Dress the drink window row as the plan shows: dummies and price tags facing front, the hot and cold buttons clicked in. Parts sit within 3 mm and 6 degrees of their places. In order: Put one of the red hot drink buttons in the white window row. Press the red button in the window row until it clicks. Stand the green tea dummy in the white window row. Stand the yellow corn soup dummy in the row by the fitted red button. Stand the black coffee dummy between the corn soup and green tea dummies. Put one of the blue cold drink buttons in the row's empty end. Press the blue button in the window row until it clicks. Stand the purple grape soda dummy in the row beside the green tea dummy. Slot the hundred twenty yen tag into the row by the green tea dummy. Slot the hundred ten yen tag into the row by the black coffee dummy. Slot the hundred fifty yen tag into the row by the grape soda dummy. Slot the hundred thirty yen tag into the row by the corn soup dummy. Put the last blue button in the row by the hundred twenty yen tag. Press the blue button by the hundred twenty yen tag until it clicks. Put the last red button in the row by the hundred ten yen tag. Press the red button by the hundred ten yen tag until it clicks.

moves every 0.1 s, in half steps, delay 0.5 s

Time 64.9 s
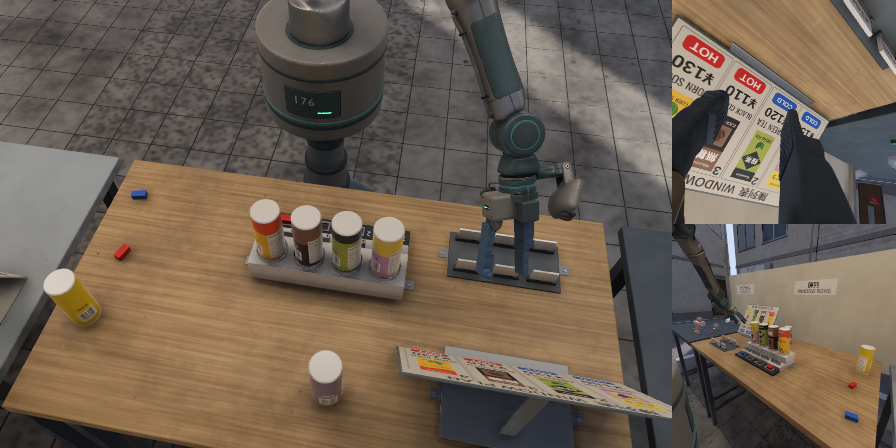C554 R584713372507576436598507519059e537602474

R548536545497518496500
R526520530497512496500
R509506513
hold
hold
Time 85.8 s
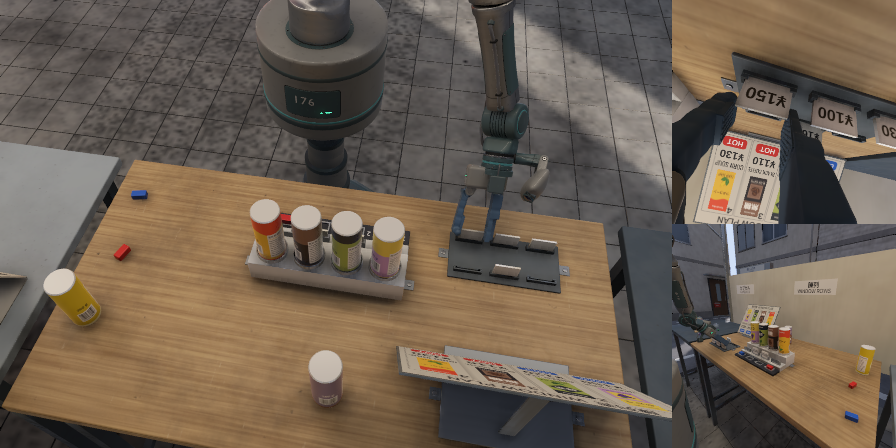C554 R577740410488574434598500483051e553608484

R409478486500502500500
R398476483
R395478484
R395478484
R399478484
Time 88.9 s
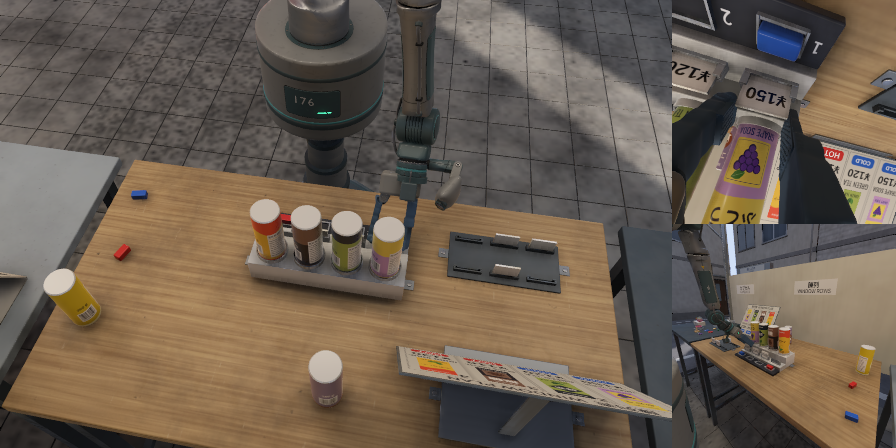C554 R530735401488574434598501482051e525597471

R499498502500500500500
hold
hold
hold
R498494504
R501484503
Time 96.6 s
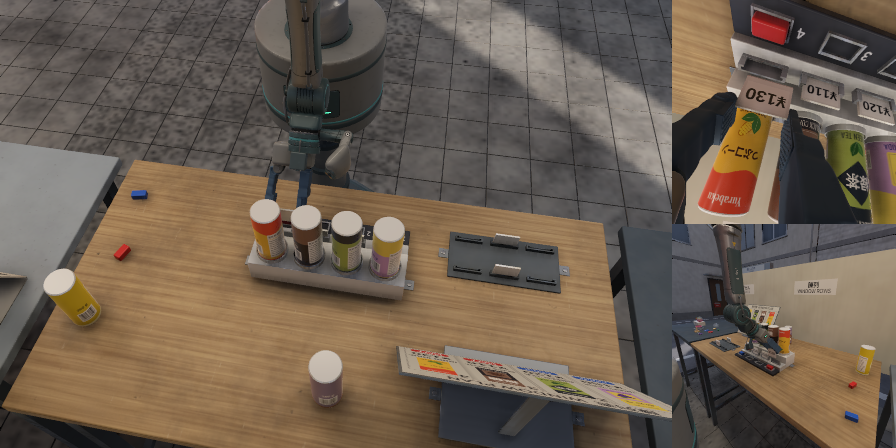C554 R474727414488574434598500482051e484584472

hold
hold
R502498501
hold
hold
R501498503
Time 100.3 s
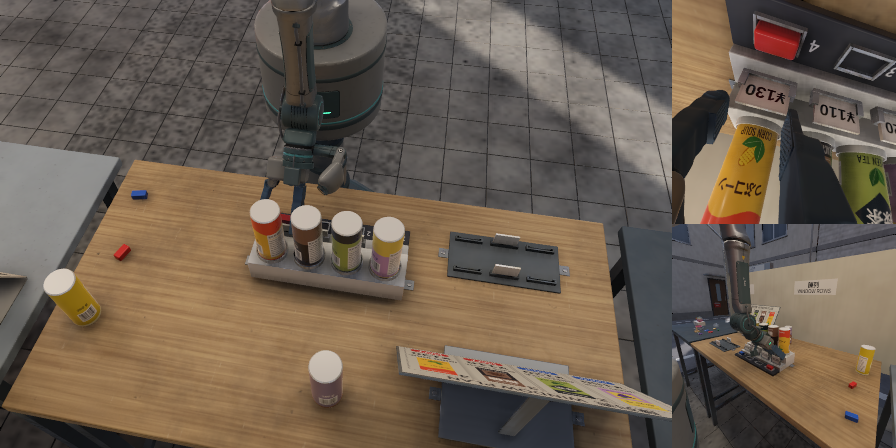C554 R472734412487575435598500481059e482591466

R400498528502494501500
R399504532502492501500
R400510539502492501497
R402514544502494501500
R407516547502494501500
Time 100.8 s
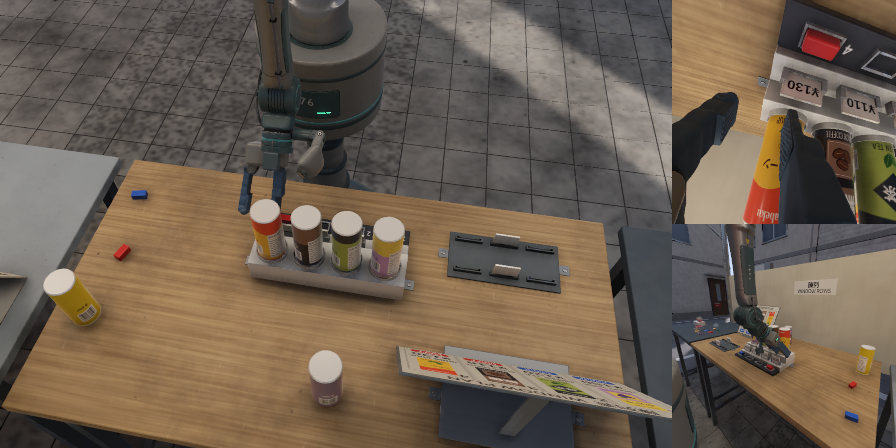C554 R460727417490575435599499485050e470585473

R417518549502494501500
R422518547502494501500
R421516540502496501500
R419516537502496501500
R414518537502494501500
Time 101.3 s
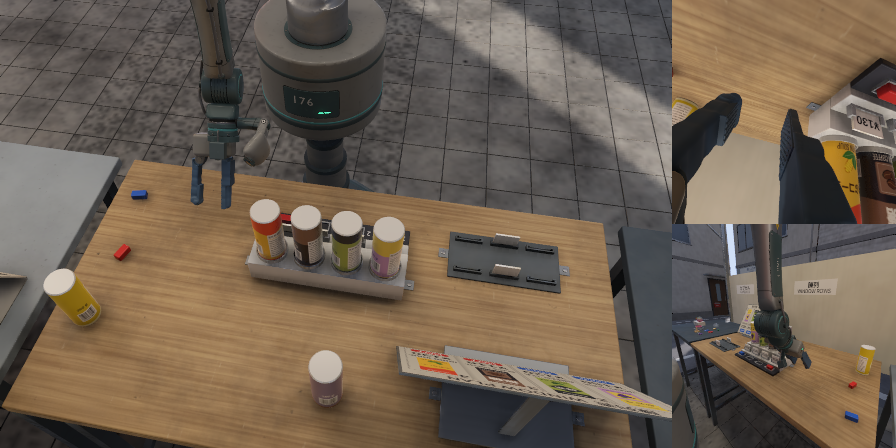C554 R432729426495576435600499492047e445587482

R411520538502494501500
R411518538501494503500
R419516535501494503500
R433514530502496501500
R453508520502498501500
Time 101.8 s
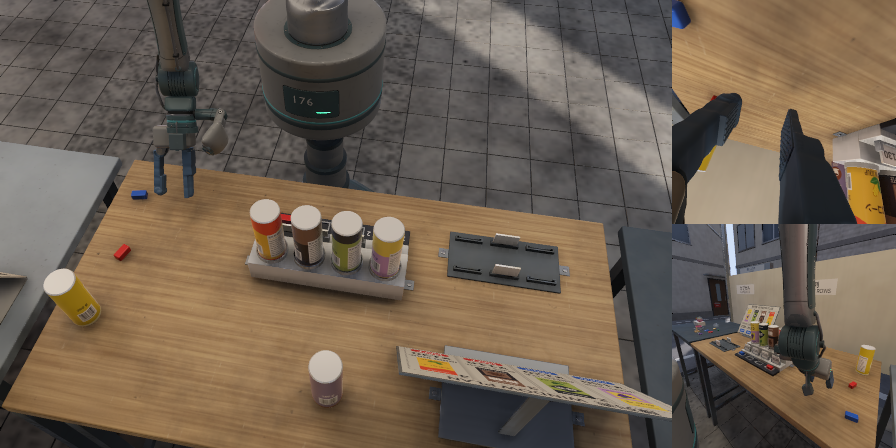C554 R407736439499577436600499498047e422594495

R480502510
hold
hold
hold
hold
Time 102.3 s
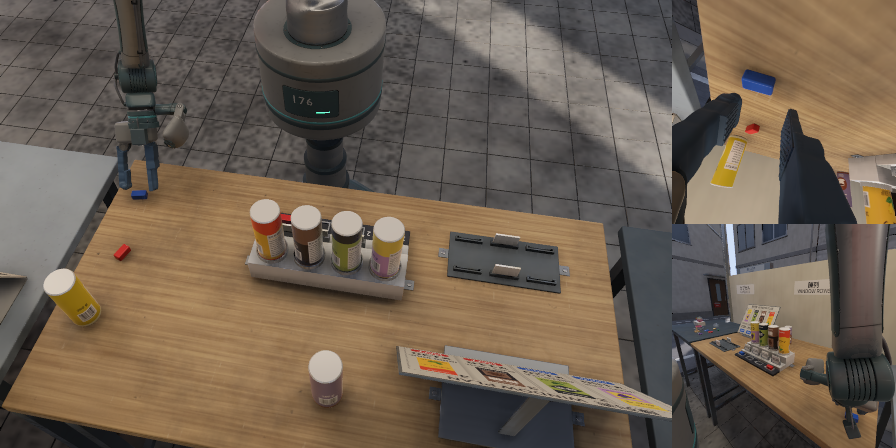C554 R386741448503577437600500504047e411600503

R504510491500498500500
R505522480
R504526482
R502522492500500500479
R497512501
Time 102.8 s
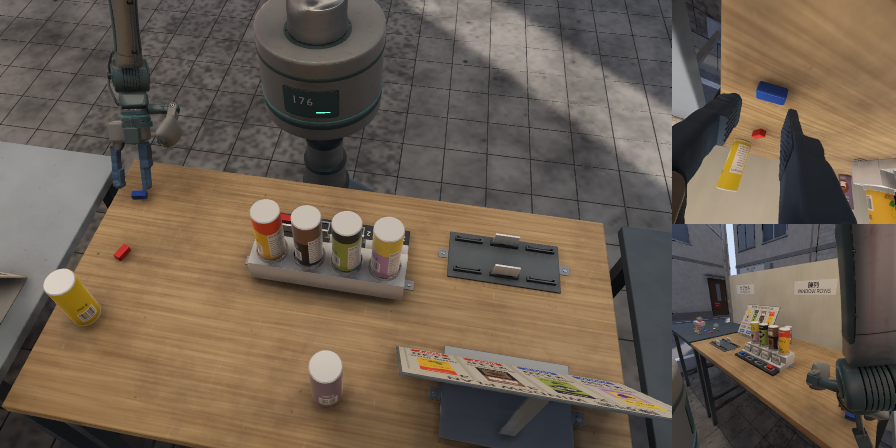C554 R384741449502578437600500504047e410601504

hold
R499496502
hold
hold
hold
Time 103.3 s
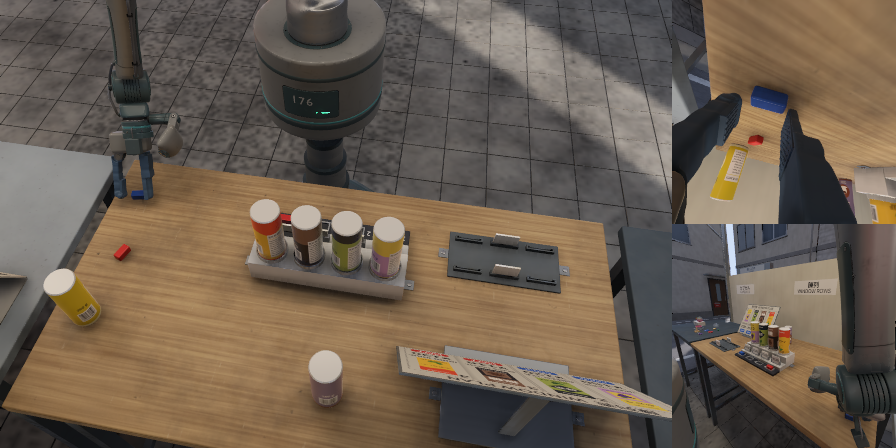C554 R384747445503578437600499505047e409606501

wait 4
R504496502
hold
hold
R504498502
hold
R504494502
R506480501
R513466500
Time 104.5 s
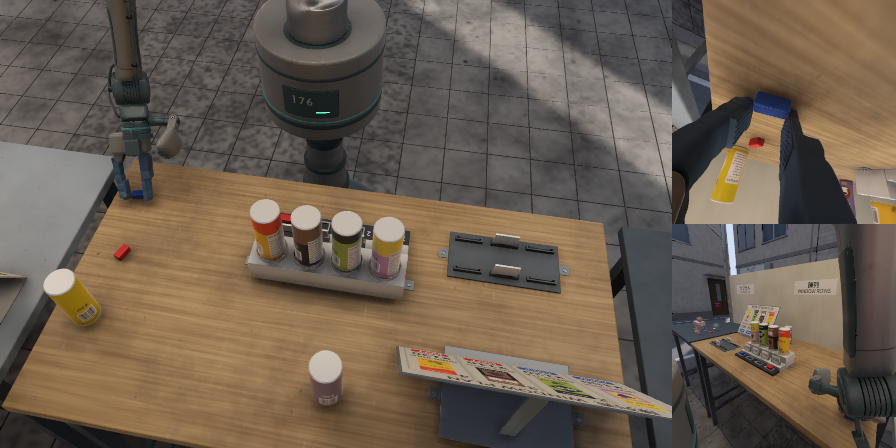C554 R383747445503578437600500505035e408606501

R538466494500502500500
R565476489
R585484483499504502500
R593486482498504499500
R597486482498504499500
R598486480498504499500
R602488480500504500500
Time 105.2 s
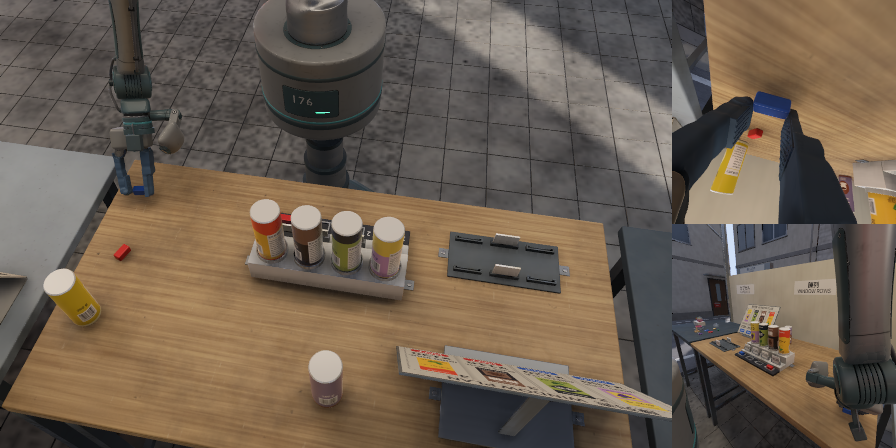C554 R389742444503578437600500504035e414600499

R605488479500504500500
R608486478500506500500
R605486479
R600488481498504499500
R592488479498504499500
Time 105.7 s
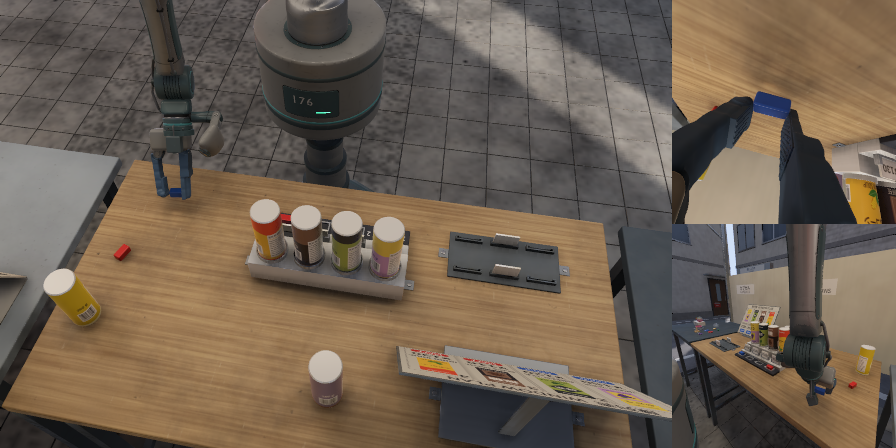C554 R411739439500577437600500500035e425595491

R587488475500504500500
R587488470501504498500
R594490469500504500500
R602492471498504499500
R607492475498504499500
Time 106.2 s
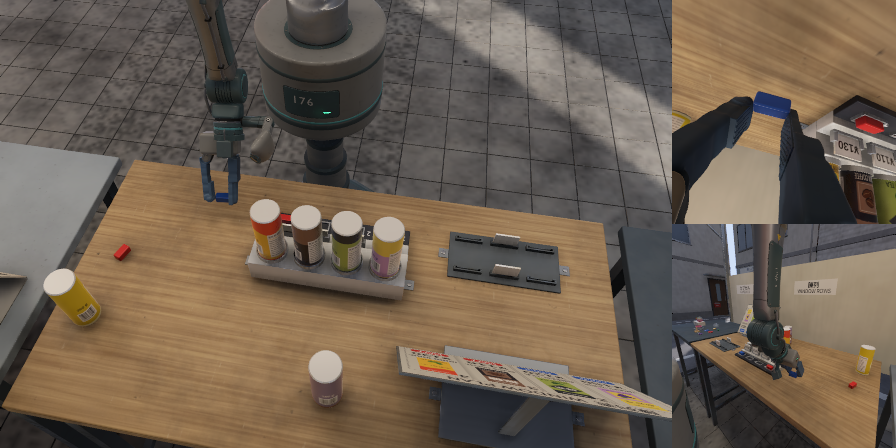C554 R439736433496578437600500494035e445591478

R607494480498504499500
R606498486500504500500
R604502490500504500500
R599506491499504497500
R593512491499504497500
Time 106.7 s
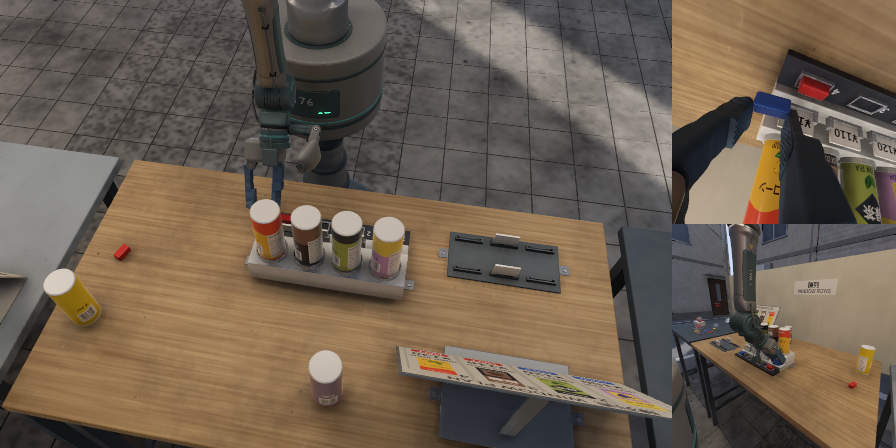C554 R464734425493578438599500490035e470588470

R586516485500504500500
R583520484500504500500
R561524489
R536524495500502500500
R513514500
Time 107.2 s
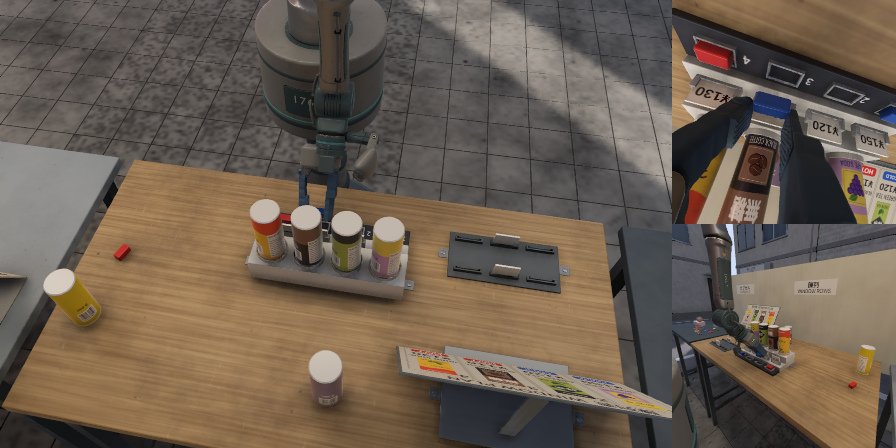C554 R493734420491578438599500485035e498589468

R502502501
hold
hold
hold
R499498502
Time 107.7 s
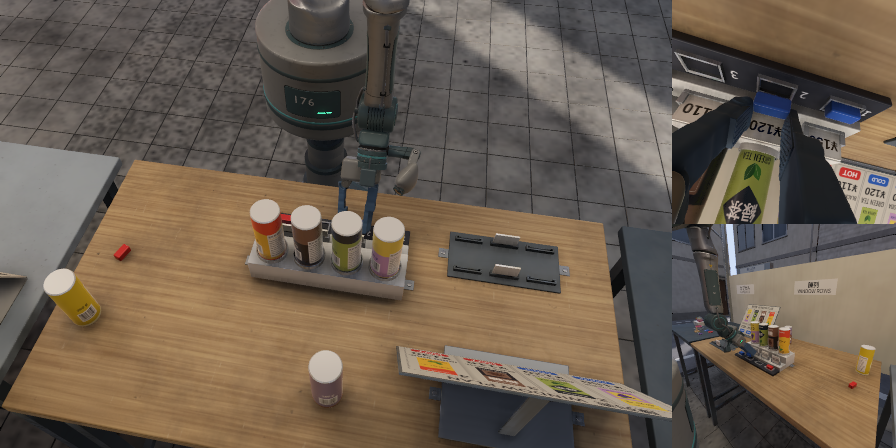C554 R512741416488578438598501482035e516596468

R497498501
R495498502
hold
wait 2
R494502504496498498500
R491504505493498497500
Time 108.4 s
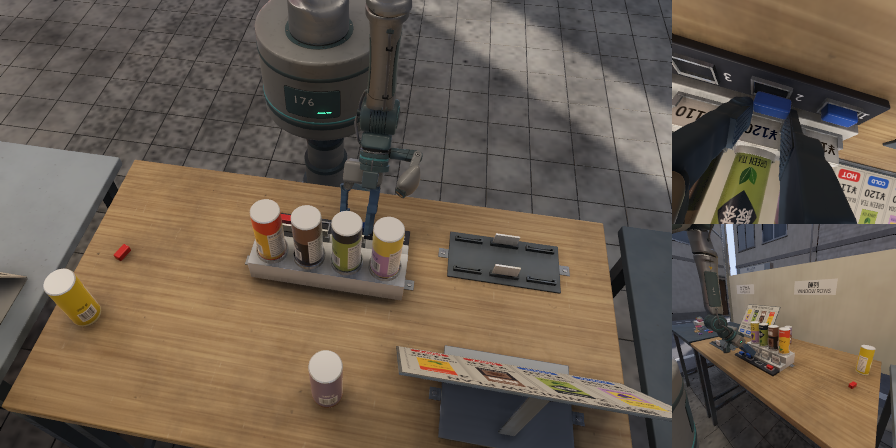C554 R512741416488578438598501482035e516597467

R494506504495498497500
R499506502498500499510
R499504502498500499508
R499500502
hold
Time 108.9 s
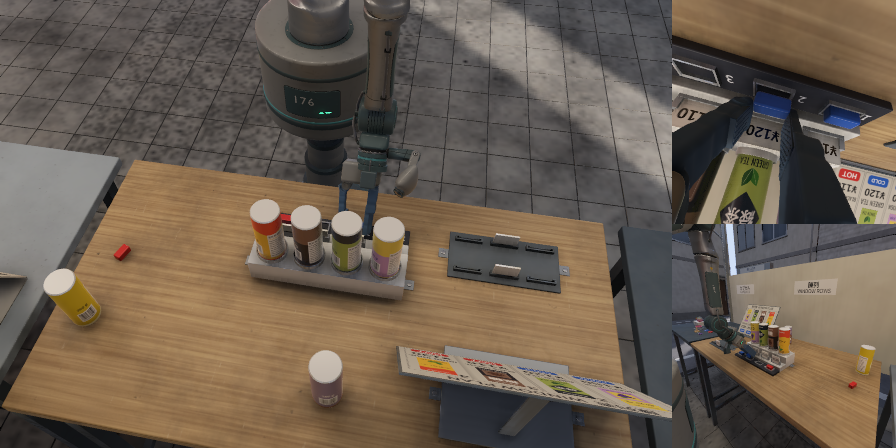C554 R511742416489577437598500482035e516597467

hold
hold
hold
hold
R499494502
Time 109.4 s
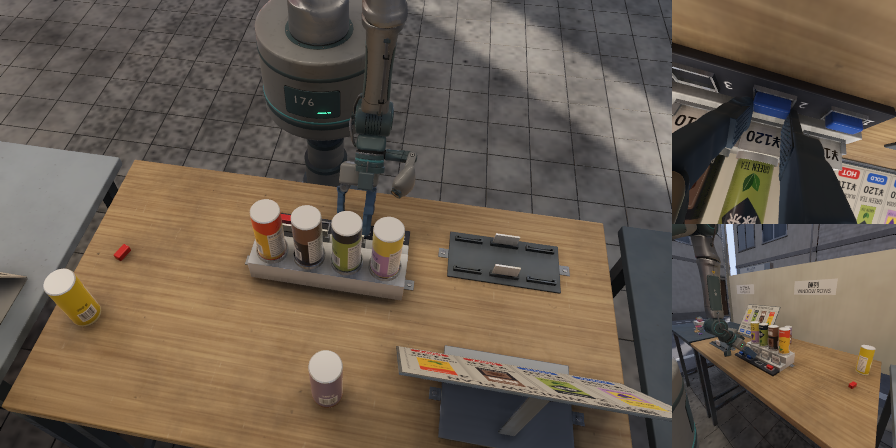C554 R511743416490575435598498483035e516600465

R501476503
R500458504
R479470512
R458494518
R465508512
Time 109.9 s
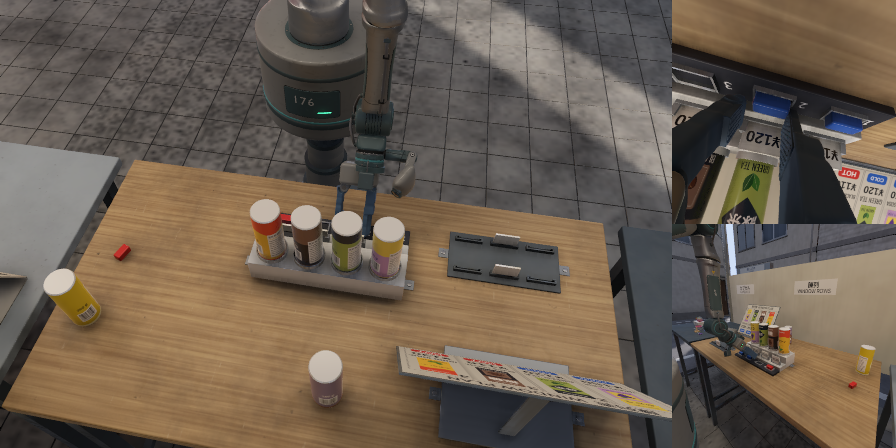C554 R511743416490576435598498483043e516599465

R487514505
R499514502
R501514503
R499518502
R499520502
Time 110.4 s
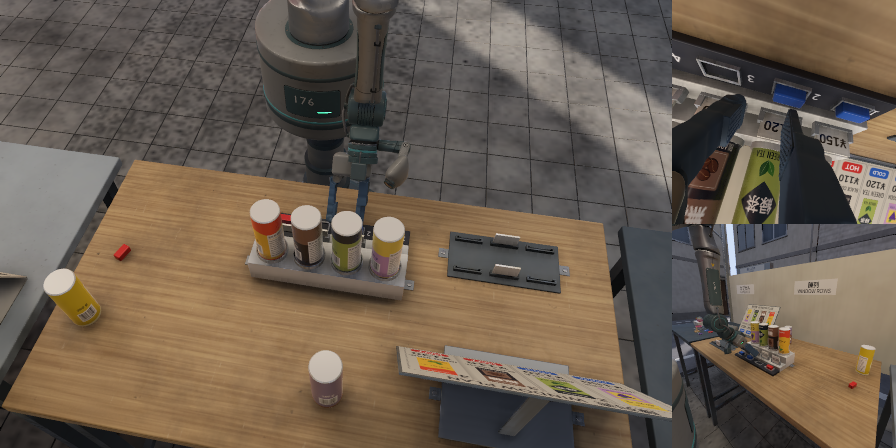C554 R506739419490576435598498483043e512595467

hold
hold
R498500504
R493480506505500503500
R473460516507498503500
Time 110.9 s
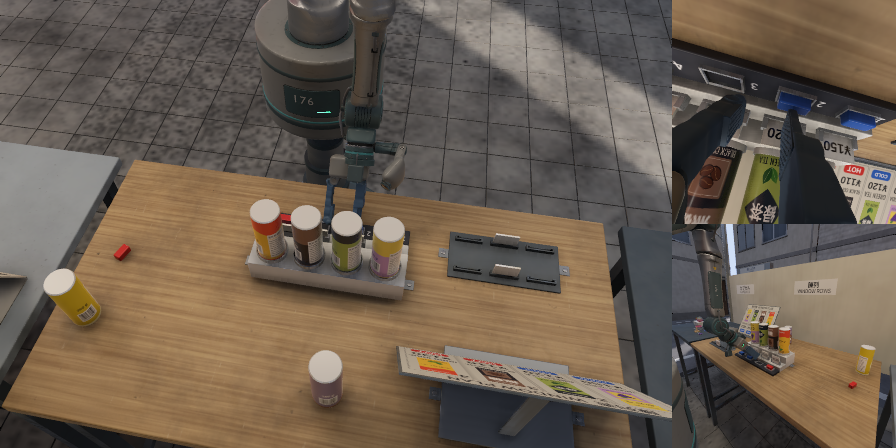C554 R505741419490575434598498483043e511597465

R453448529509496504500
R434448542513494506500
R426448549516492508503
R421452555521490508500
R418460556523488508500
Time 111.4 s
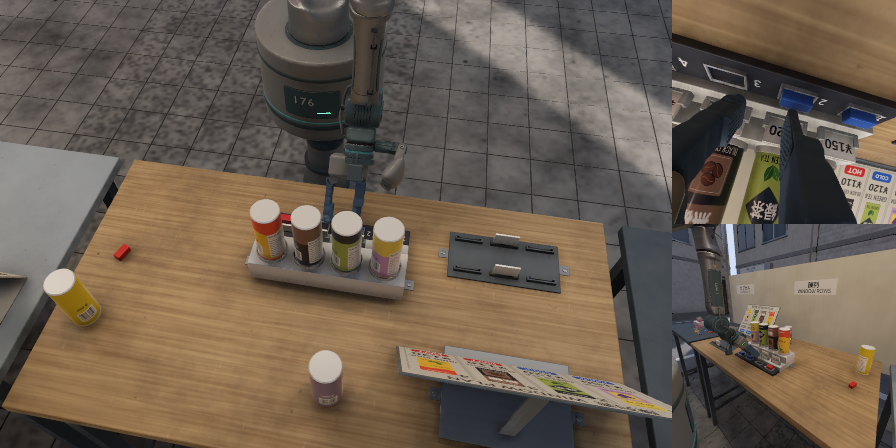C554 R505738419489576436599500483043e511595466

R416470547524486509500
R414482532526484510500
R415494515527484508500
R419502497524484505500
R431508483522484501500
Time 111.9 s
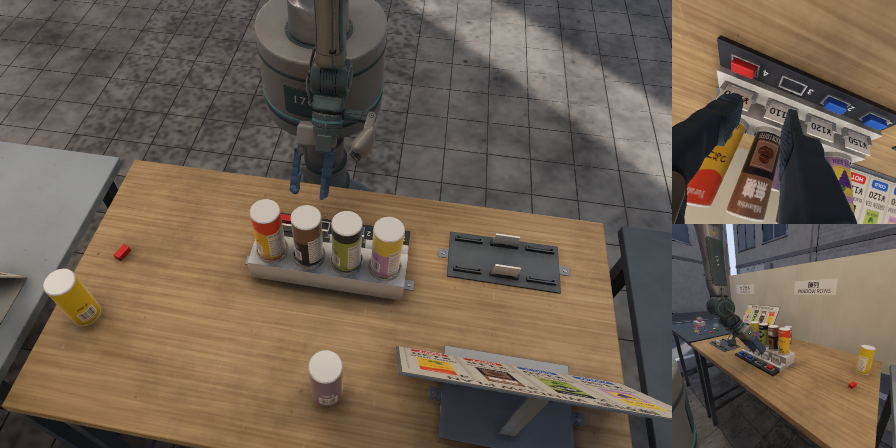C554 R484724433489585449599508493046e490575482

R438510477518484500500
R444512478515486501500
R454512480510488498500
R463512480506490496500
R466512479504490495500
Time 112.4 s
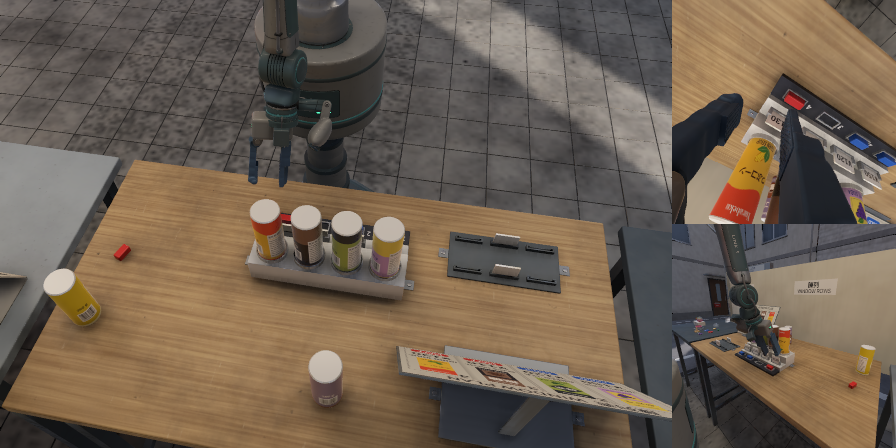C554 R463723436491594466599513509046e477571487

R462514478504490495500
R447518466505484494500
R431526454507478490500
R422528450506476487500
R420526454504476486500
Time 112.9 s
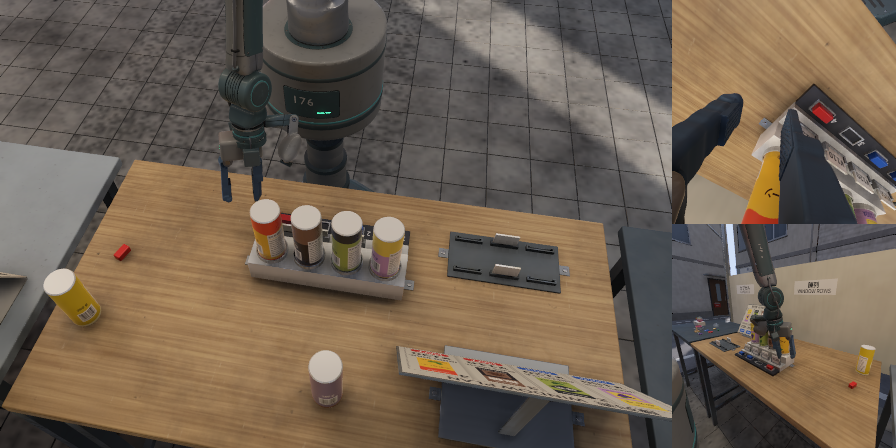C554 R451726429496597477597510522046e467576483

R419522460500476487500
R419520466496474485500
R418518472492472483500
R417518479488472483500
R417514483485474484500
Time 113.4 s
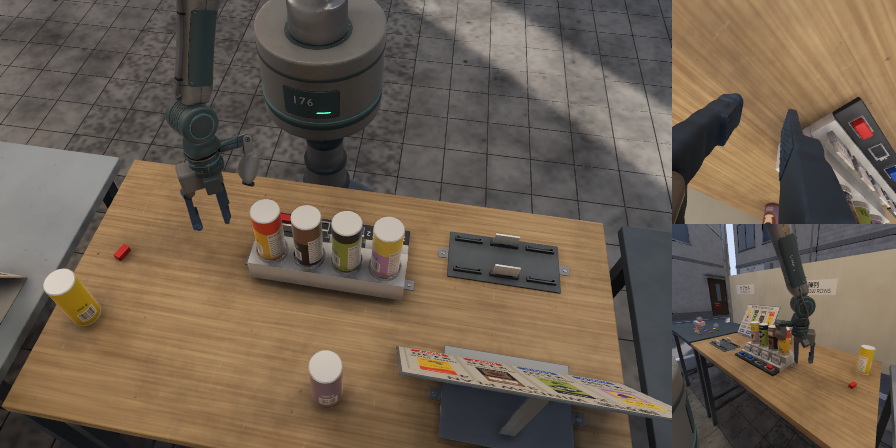C554 R433733418509598483592499540046e453588476

R420510491483474485500
R423506499481474489500
R427504505479474488500
R431502510476474489500
R434502513476476491500
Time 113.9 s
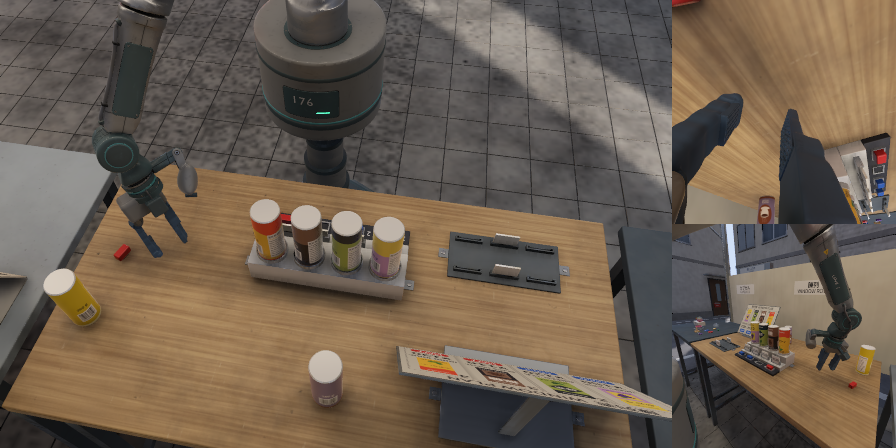C554 R410739410529594483577488562046e433606473

R443498517479480492500
R458496518483484494500
R479496512488490497500
hold
hold
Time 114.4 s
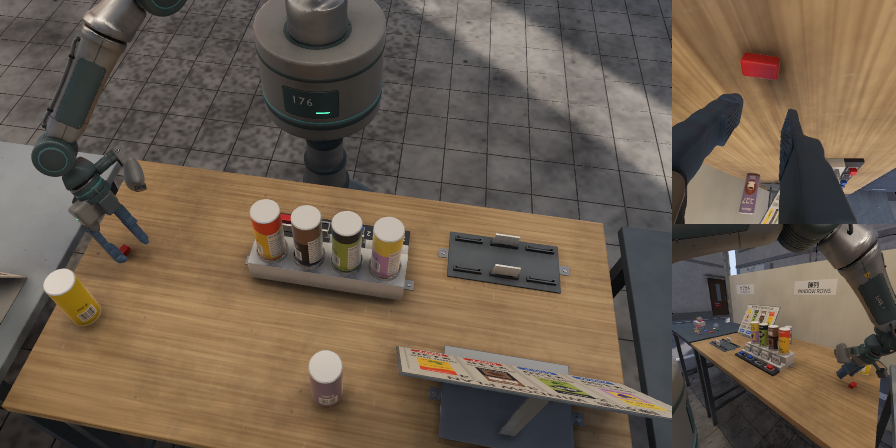C554 R389741410546586475557493582046e416625477

hold
hold
hold
hold
R506496501
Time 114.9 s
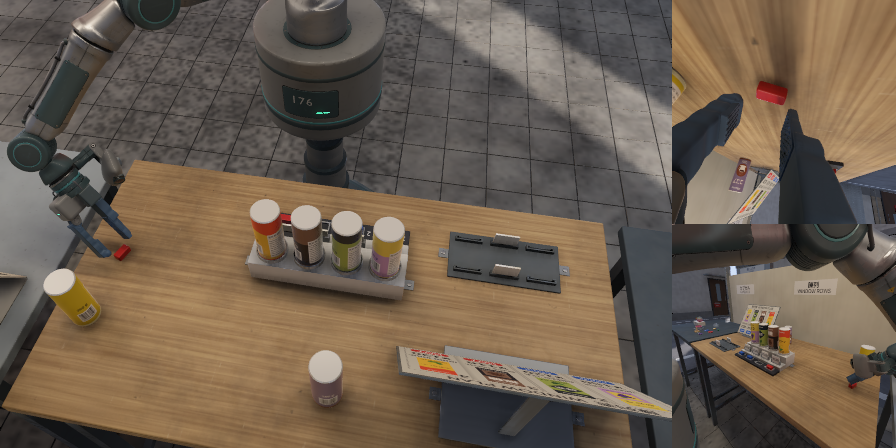C554 R381741413552581471548500588046e409635481

hold
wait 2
R510512498
R516528494
R514530493
R506522496500502500481
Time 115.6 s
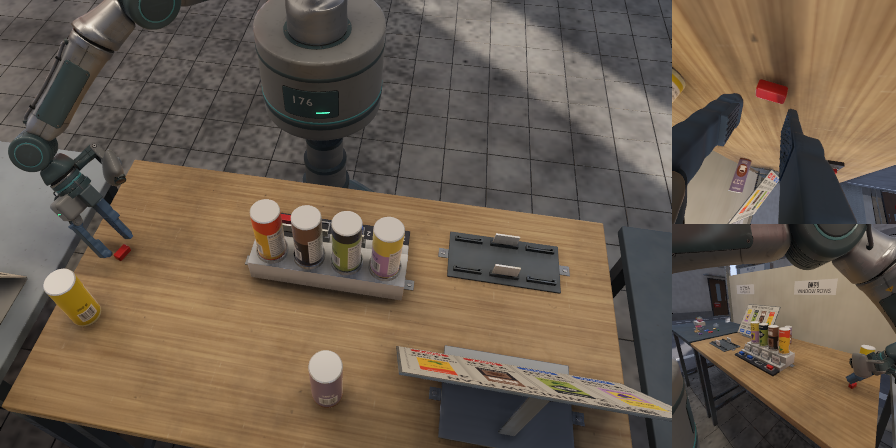C554 R382741413552581471549500587046e409635481

R502510501
R500500500
hold
hold
hold
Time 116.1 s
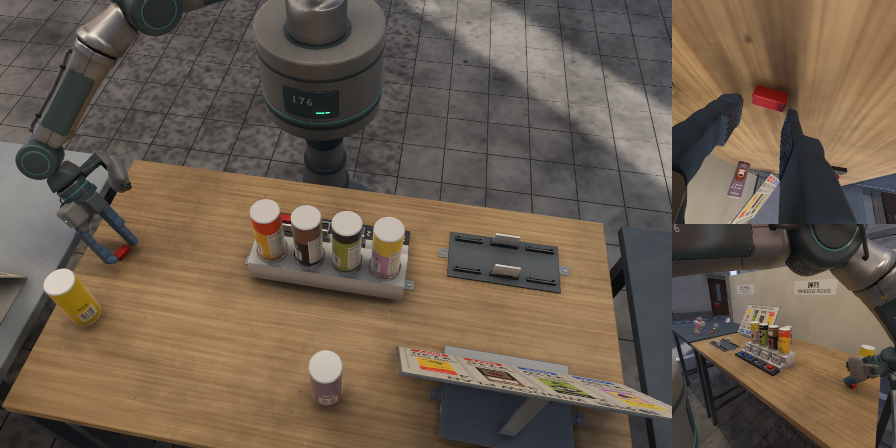C554 R383746411552581471549500587046e410638480

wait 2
R503468504502502501500
R504436506505504503500
R508410515511512505500
R518404524517520506500
R526408524521522508500
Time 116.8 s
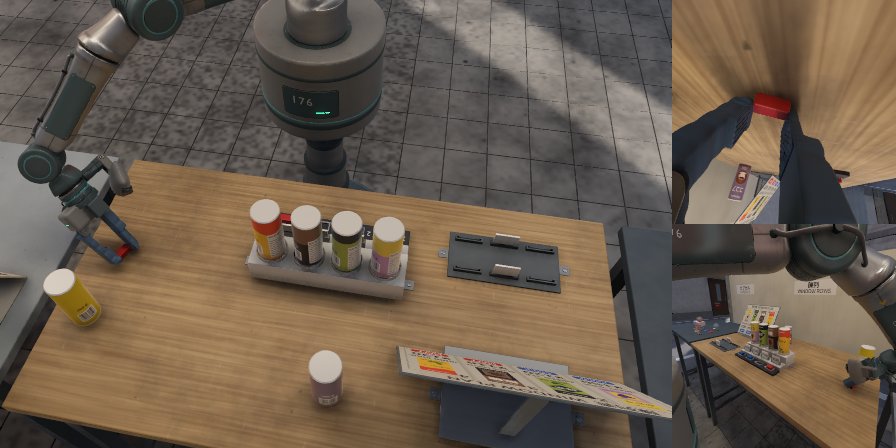C554 R383748411552581471549500587035e410640480

R537424520521522508500
R557448507518524509500
R574468493515526509500
R591488481515526511500
R600504476513526510500
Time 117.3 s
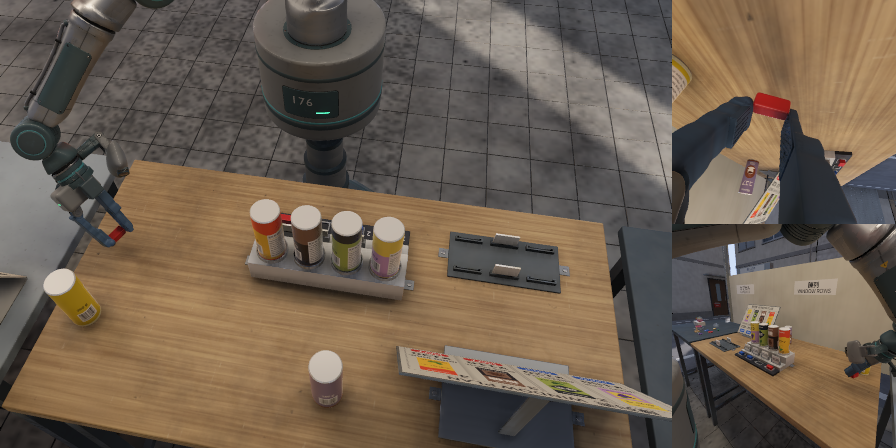C554 R385731414546584472558495582035e414621482

R603512478509526509500
R605510483506528510500
R607506493506528512500
R608506500503528512500
R607504508499528511500
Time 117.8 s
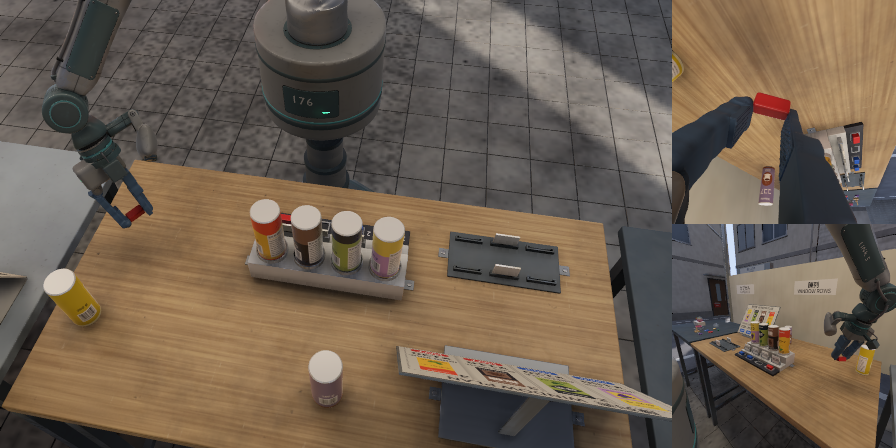C554 R401719413532592477576489564035e430598482

R605500516498528510500
R604496527495528511500
R603494535493528510500
R599490542489526508500
R587486545489524508500
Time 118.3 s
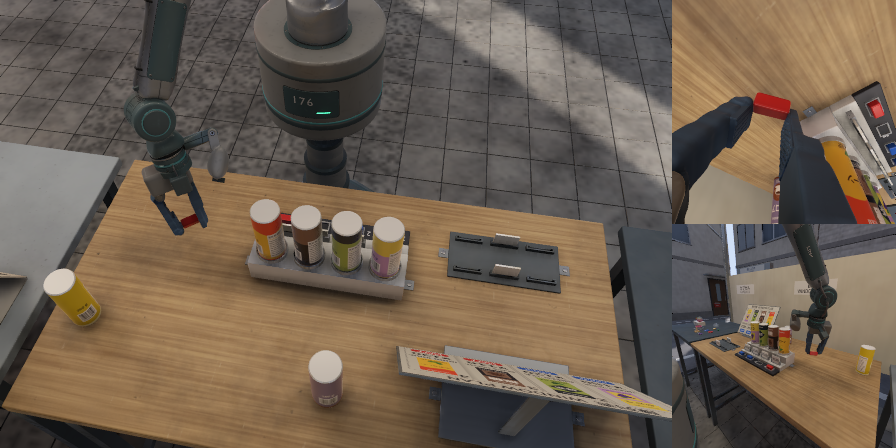C554 R430723409516596477591495541035e450587478

R555488539493518506500
R526494524495510502500
R516496514496504498500
R516498512495504497500
R516496514494504499500
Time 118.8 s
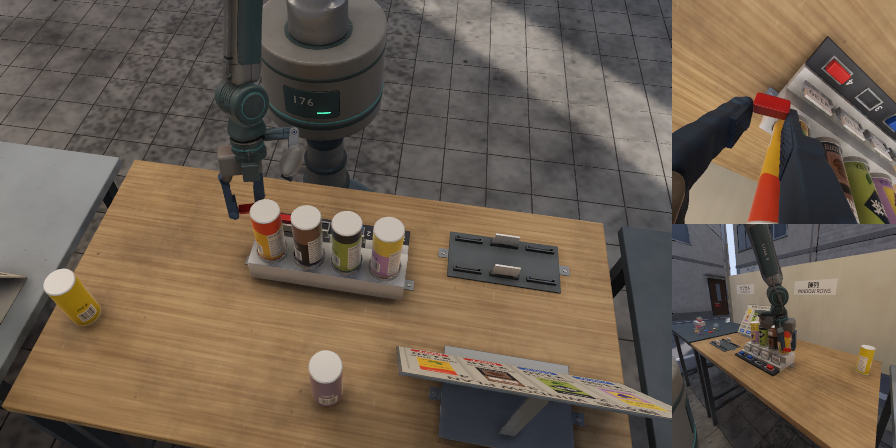C554 R458722416499595469599506515035e470577481

R515494516494504499500
R516494514496504500500
R514494513497504501500
R514494513497504501500
R522498515493508501500
